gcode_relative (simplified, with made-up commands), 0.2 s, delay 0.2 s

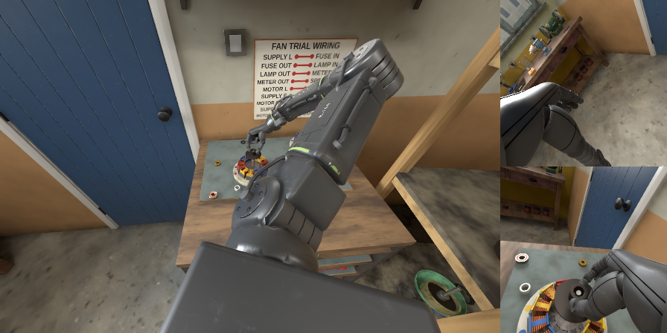R 200 -613 984, 7 40 -91, 98 -18 0, 11, tips 13 23 104, 13 55 105, 6 38 53, -8 35 47, -18 35 43. L 504 262 1066, 0 0 -100, -100 0 0, 81, tips 13 10 103, 18 -89 104, 3 -90 105, -11 -90 102, -24 -88 86. Base. Head -75 43. Camera 73 -81 1406, 19 -71 -68, -97 -26 0

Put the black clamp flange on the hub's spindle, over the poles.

T1 G91 G1 X0.2 Y0.1 Z-20.6 A0.0 B0.0 C0.0 S0.0
